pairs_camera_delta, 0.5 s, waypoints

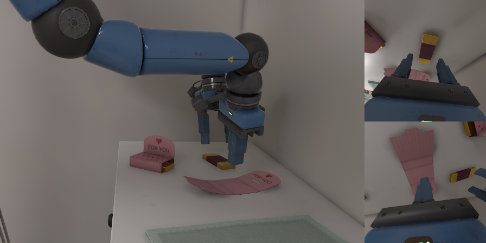R 112 76 793, -3 89 45, -41 -42 81, 0. L 90 44 963, 6 100 -6, 90 -3 43, 62. Camera 275, 5 -98 -18

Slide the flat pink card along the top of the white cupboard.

R: position x=-2 y=+12 z=+10 rotation rx=+0.4 ry=-0.2 rz=-0.2 grip=+1 | L: position x=+4 y=+20 z=-1 rotation rx=-0.1 ry=+0.4 rz=-0.1
